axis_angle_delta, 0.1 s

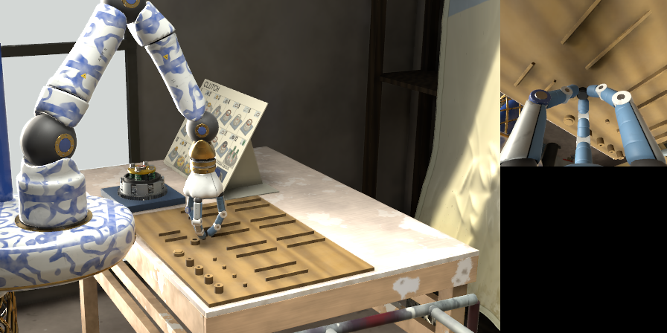R 395 104 40, 1 0 -100, 54 -84 1, 14, tips 0 -17 146, 12 7 146, -13 7 146. Base. Camera 144 -1590 708, 20 94 -29, 98 -21 1

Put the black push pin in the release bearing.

position: -0.6 1.5 2.1; rotation: 0.13 0.29 0.95 0.8; gripper: 0.0; thumb: 0.0 0.6 -0.3; index: -0.8 -0.5 -0.5; middle: 0.8 -0.5 -0.5
base: 0.0 0.0 0.0
